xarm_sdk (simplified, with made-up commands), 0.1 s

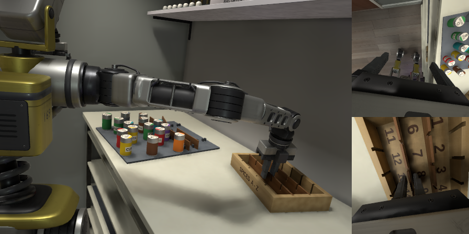R 80 -735 42, 18 1 -98, 5 -100 0, 18. L 402 37 272, 0 0 -100, 0 -100 0, 110. Base. Camera -685 -275 444, 95 -16 -27, -14 -99 10
right.set_servo_cartesian([80.4, -734.7, 41.8, -179.8, -10.1, 2.6])
right.set_gripper_position(137)
left.set_servo_cartesian([402.0, 37.2, 271.8, 180.0, 0.0, 0.0])
left.set_gripper_position(850)
base.move(0.0, 0.0, 0.0)

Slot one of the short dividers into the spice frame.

right.set_servo_cartesian([83.7, -733.2, 70.1, -179.8, -10.1, 2.8])
left.set_servo_cartesian([402.0, 37.2, 271.6, 180.0, 0.0, 0.0])
